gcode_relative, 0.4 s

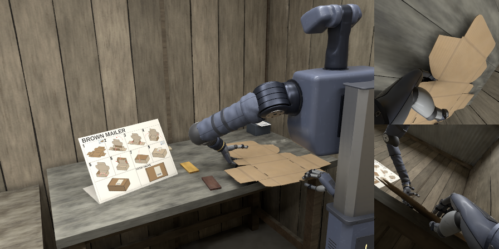R 298 -93 803, 85 44 -30, 26 14 95, 18, tips 15 30 124, 21 63 125, 4 63 125, -12 64 121, -28 66 109. L 552 107 866, -17 -98 -9, -25 -5 97, 75, tips 15 -2 124, 20 -92 126, 4 -91 125, -12 -92 122, -28 -93 108. Base. Camera -893 744 1522, 93 -22 -30, -24 -97 -4

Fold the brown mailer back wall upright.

T1 G91 G1 X-32.0 Y-6.2 Z26.7 A-2.3 B4.8 C1.6 S8.5
T1 M100 (thumb) 0.1 5.5 0.2
T1 M100 (index) 0.5 -3.7 0.0
T1 M100 (middle) 0.0 -4.7 0.0
T1 M100 (ring) 0.0 -5.0 0.0
T1 M100 (little) 0.0 -6.1 0.0
T2 G91 G1 X0.0 Y0.0 Z0.0 A0.0 B0.0 C0.0 S74.5
T2 M100 (index) 1.1 0.4 0.3
